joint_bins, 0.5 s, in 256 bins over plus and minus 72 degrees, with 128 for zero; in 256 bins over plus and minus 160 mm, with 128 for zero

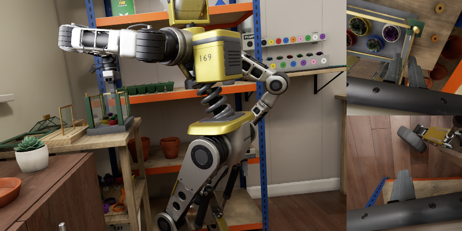R joints -58 10 4 99 -158 48 -150, -24 -270 528, -9 11 -99, 64 77 3, 0. L joints 104 21 -101 87 -77 85 -77, 473 65 968, 0 0 -100, 64 -77 0, 16. Torso joints 380. Base. Camera -469 763 1033, 63 -76 -17, -77 -62 -10

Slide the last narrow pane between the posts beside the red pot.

128 128 128 128 128 128 128 1 131 128 130 127 131 132 128 38 128 128 128 128
